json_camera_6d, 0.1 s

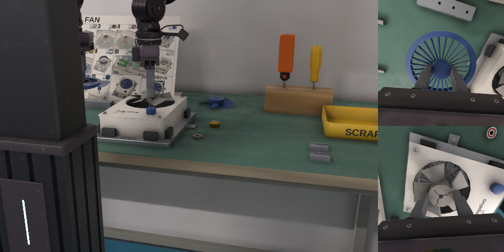R -101 -95 1083, -1 95 31, 10 31 -95, 48. L -315 -134 1126, 0 95 31, 100 2 -7, 37. Base. Camera 337, 0 -95 -31
{"right": {"position": [-0.101, -0.095, 1.083], "rotation": [0.995, -0.024, 0.097, 0.100, 0.309, -0.946], "gripper": 0.048}, "left": {"position": [-0.315, -0.134, 1.126], "rotation": [0.069, -0.307, 0.949, 0.998, 0.022, -0.066], "gripper": 0.037}, "base": [0.000, 0.000, 0.000]}

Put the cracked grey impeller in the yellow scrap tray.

{"right": {"position": [-0.102, -0.096, 1.083], "rotation": [0.995, -0.024, 0.098, 0.101, 0.305, -0.947], "gripper": 0.039}, "left": {"position": [-0.315, -0.134, 1.127], "rotation": [0.069, -0.308, 0.949, 0.998, 0.022, -0.066], "gripper": 0.027}, "base": [0.000, 0.000, 0.000]}
